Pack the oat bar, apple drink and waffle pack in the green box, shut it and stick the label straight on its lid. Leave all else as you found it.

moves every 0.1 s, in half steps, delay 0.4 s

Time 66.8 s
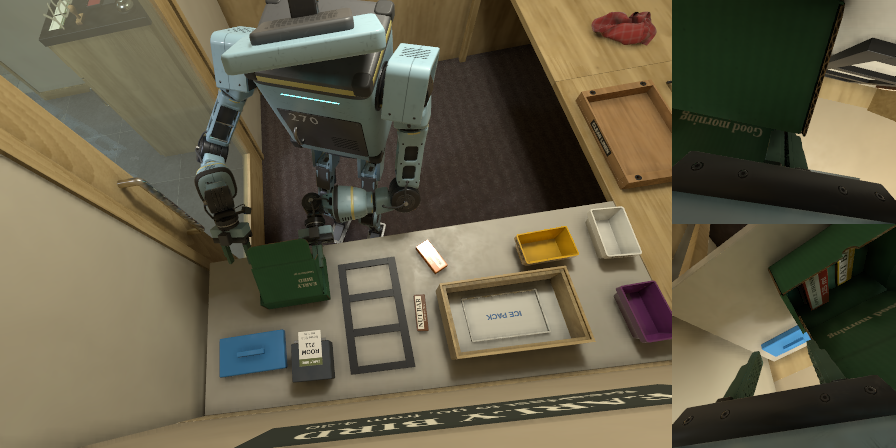C567 R389750322508579439595476482062e360741419 L453766319511506401599499511002e523756377

R505456473525542461500
R507456472525542461500
R509456472527544461500e510454454
R527462471525542461500e499448460
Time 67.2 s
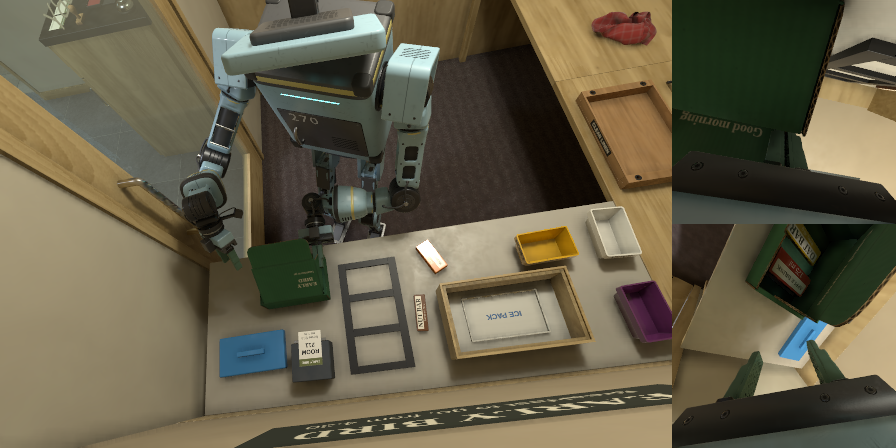C567 R389741316516586452572456446062e366735405 L453766319511506401599499511002e523757377

R555470466526542463500e523460459
R583484475521534470500e546486463
R597494495509518484500
R590504512501506496500
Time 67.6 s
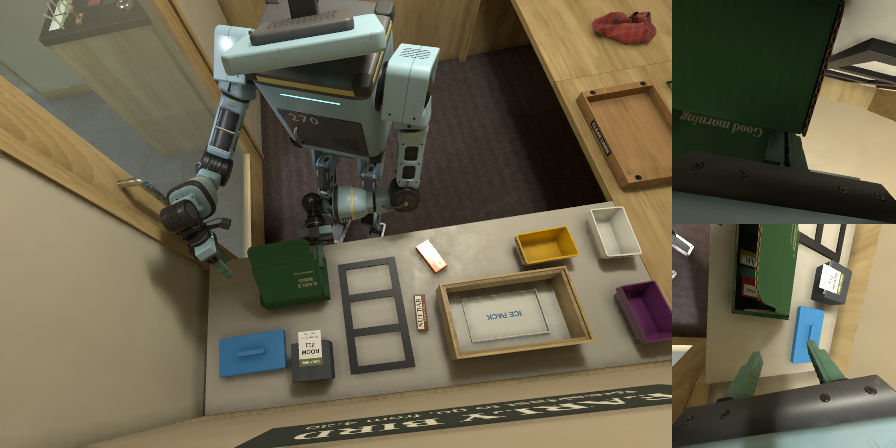C567 R391731310529588462535453419062e370726394 L453766319511506401599499511002e523756377

R571508520500502500500
R547516526504500501500e514518508
R528526530510500500500e492510510
R511534528516500501500e481500507
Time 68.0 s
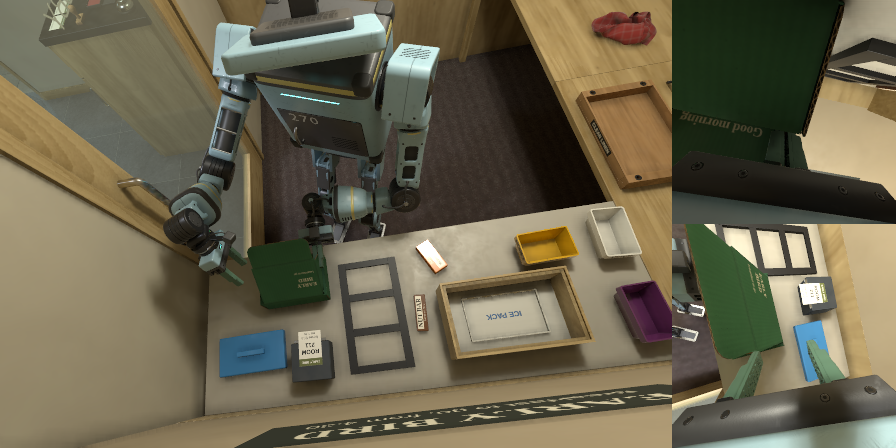C567 R409728307538586466510460409062e379726389 L453766319511506401599499511002e523757377

R502542524523498502500e482490501
R501548518527498503500e485486497
R502554510525498504500e489484494
R502558502523500502500e499488492
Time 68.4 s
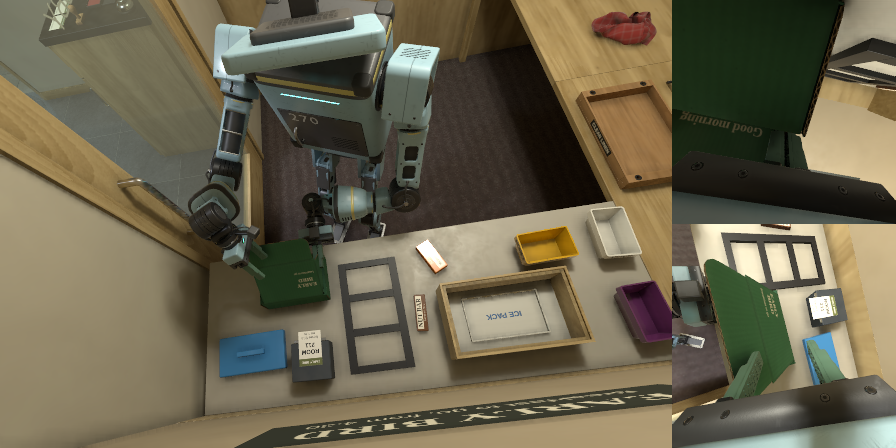C567 R418733313537588470509465407062e379729390 L453766319511506401599499511002e523757377

R503552493521500502500e512488488
R504552487523500502500
R505550481527498501500
R507544481527498503500
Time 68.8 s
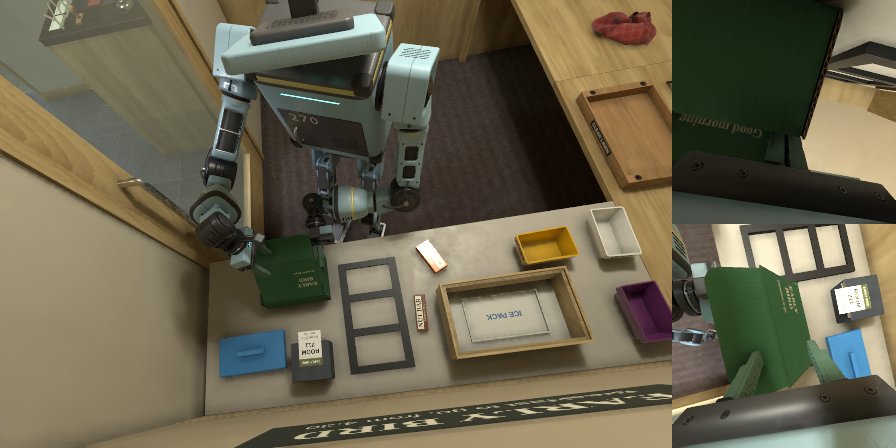C567 R418742316535593488510483402062e377725389 L453766319511506401599499511002e523757377

R506534479525500504500
R505524485521500502500
R503512491
hold
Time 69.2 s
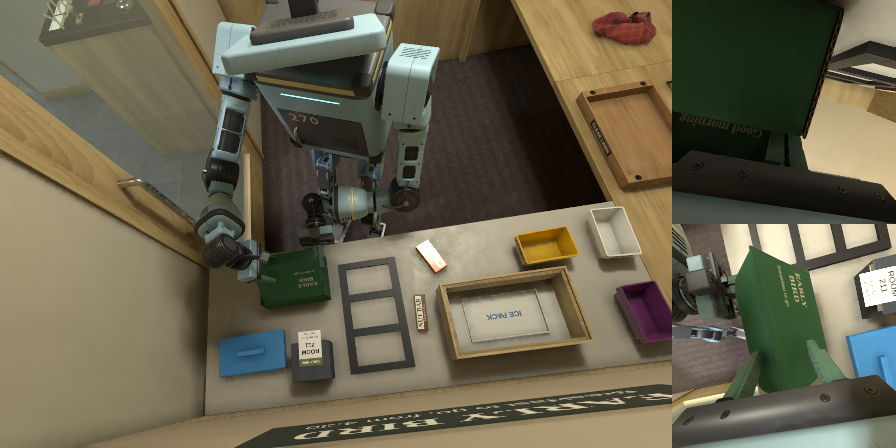C567 R418752313534594507510503401063e385718382 L453766319511507401599499511002e523757377

hold
R500502498 L498500502498502500513
hold
hold
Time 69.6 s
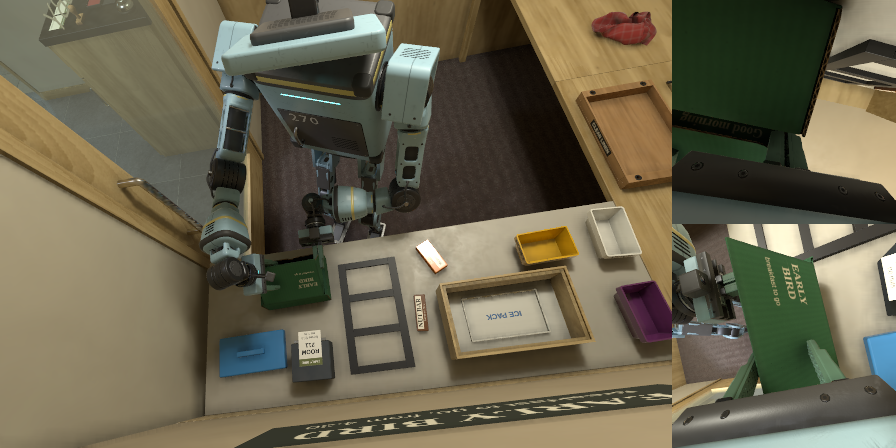C567 R419755311532593518510516402063e391712377 L453766319512507401599499512002e523757377

hold
L500500502
L498498525
L495496552
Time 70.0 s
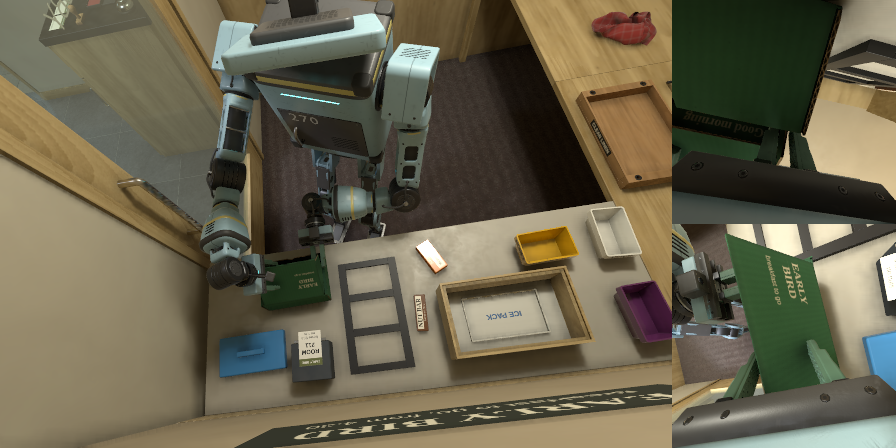C567 R419755311532593518510515402063e391712377 L453766319511507401599499511015e523757377

R499510504487500498500 L490494571502500500500e493522550
R498518511473500497500 L492492579e491528577
R495526515467500496500 L505472564516500501500e504526579
R494526513467500496500 L526442540535502502500e512518567
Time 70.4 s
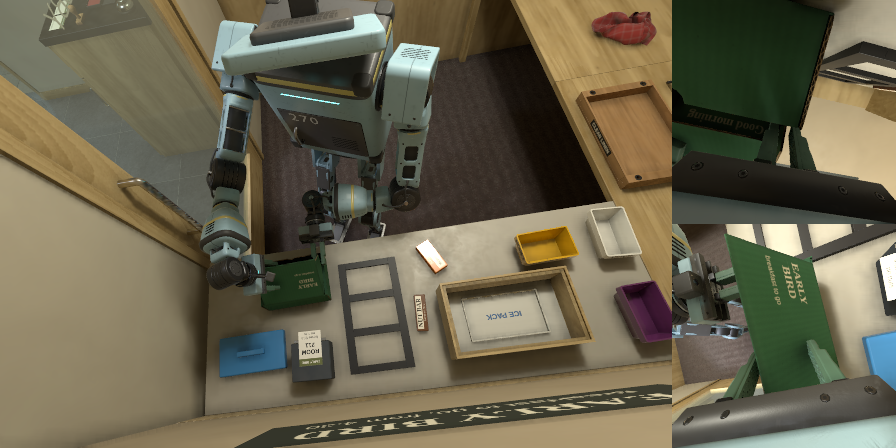C567 R419756311532593518510515402063e391712377 L453766325511507401599499511015e523758380

R494528513467502496500 L531432503541512493500e509512549
R496532513467502496500 L515444457538530473500e508500497
R496532513473500497500 L494458424531548458500e513484437
R496526513486500499500 L479468408520558452500e523470400
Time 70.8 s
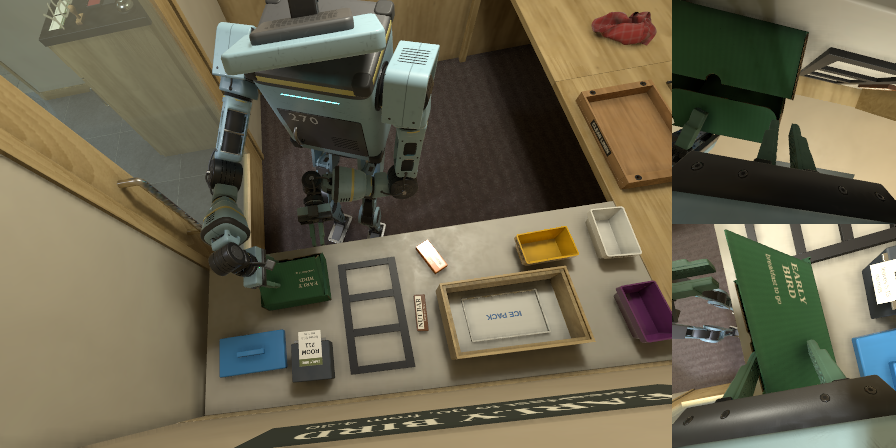C567 R419759313534594500511496401064e384723385 L453761338511516402599498511015e523762392

R496520513504500501500 L475480405512562451500e531458391
R496510513525500504500 L472490403505564450500e539448391
R498498511535500504500 L470494400500566453500e544438395
R499496508538500505500 L467498398494566454500e543428401
